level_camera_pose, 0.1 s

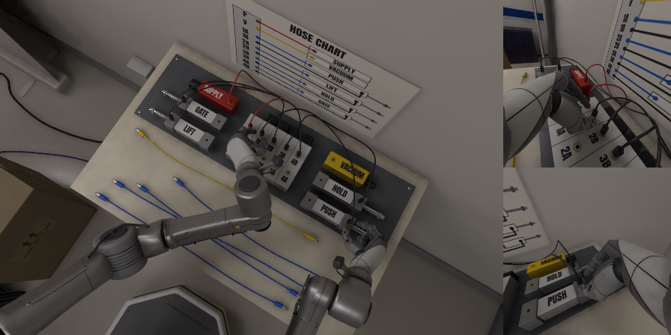R 266 1005 80, -21 75 63, 94 -1 33, 10, tips 15 31 135, 17 68 136, 7 47 70, -11 45 63. L 19 1000 326, 44 74 51, 75 1 -66, 9, tips 16 -33 134, 17 -70 135, 7 -47 70, -11 -45 63. Base. Camera 1087, 0 97 23, 100 0 0
R566751270479575563594499533010t500500500i500500500m500500500r500500500 L505750331544574551575501434009t500500500i500500500m500500500r500500500 B500500500

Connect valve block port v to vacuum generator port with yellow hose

R565745267480578560592494538011i500501500m500500508r500498507 L498744328545576547572500431010t500501501i499500500m499500508r500501505
